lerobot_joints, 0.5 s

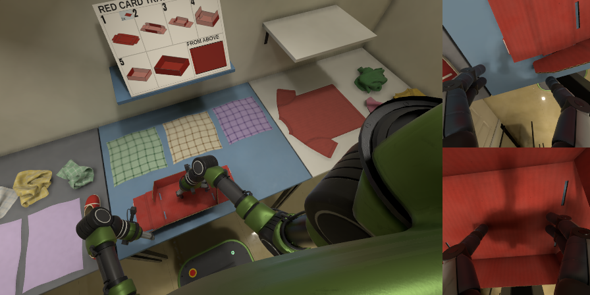R joints -18 -3 87 39 -72 103, 421 -39 18, 0 -1 -100, -5 -100 1, 97, tips 0 -57 146, 12 56 146, -12 57 146. L joints 10 -15 104 27 -110 55, 335 228 48, 5 9 -99, -50 -86 -10, 101, tips 0 60 146, 12 -58 147, -12 -58 147. Torso joints 750. Base. Camera 92 -27 939, 46 -21 -86, -41 -91 0
{"right_j1.pos": -18.4, "right_j2.pos": -3.0, "right_j3.pos": 87.0, "right_j4.pos": 38.8, "right_j5.pos": -71.7, "right_j6.pos": 102.7, "right_grip.pos": 77, "right_thumb_x.pos": 0.0, "right_thumb_y.pos": -57.3, "right_thumb_z.pos": 145.6, "right_index_x.pos": 11.5, "right_index_y.pos": 56.4, "right_index_z.pos": 146.4, "right_middle_x.pos": -11.5, "right_middle_y.pos": 57.2, "right_middle_z.pos": 146.4, "left_j1.pos": 9.7, "left_j2.pos": -14.8, "left_j3.pos": 104.0, "left_j4.pos": 27.5, "left_j5.pos": -110.3, "left_j6.pos": 55.2, "left_grip.pos": 80, "left_thumb_x.pos": 0.0, "left_thumb_y.pos": 59.6, "left_thumb_z.pos": 145.8, "left_index_x.pos": 11.5, "left_index_y.pos": -58.2, "left_index_z.pos": 146.8, "left_middle_x.pos": -11.5, "left_middle_y.pos": -58.4, "left_middle_z.pos": 146.7, "t1.pos": 749.9, "forward.pos": 0.0, "left.pos": 0.0, "turn_left.pos": 0.0}

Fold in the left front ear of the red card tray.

{"right_j1.pos": -18.1, "right_j2.pos": -3.0, "right_j3.pos": 86.3, "right_j4.pos": 39.4, "right_j5.pos": -71.4, "right_j6.pos": 101.9, "right_grip.pos": 78, "right_thumb_x.pos": 0.0, "right_thumb_y.pos": -58.0, "right_thumb_z.pos": 145.6, "right_index_x.pos": 11.5, "right_index_y.pos": 56.7, "right_index_z.pos": 146.5, "right_middle_x.pos": -11.5, "right_middle_y.pos": 57.8, "right_middle_z.pos": 146.6, "left_j1.pos": 7.9, "left_j2.pos": -14.2, "left_j3.pos": 100.5, "left_j4.pos": 27.7, "left_j5.pos": -106.9, "left_j6.pos": 55.5, "left_grip.pos": 80, "left_thumb_x.pos": 0.0, "left_thumb_y.pos": 59.9, "left_thumb_z.pos": 145.1, "left_index_x.pos": 11.5, "left_index_y.pos": -57.9, "left_index_z.pos": 146.0, "left_middle_x.pos": -11.5, "left_middle_y.pos": -58.0, "left_middle_z.pos": 145.9, "t1.pos": 749.5, "forward.pos": 0.0, "left.pos": 0.0, "turn_left.pos": 0.0}
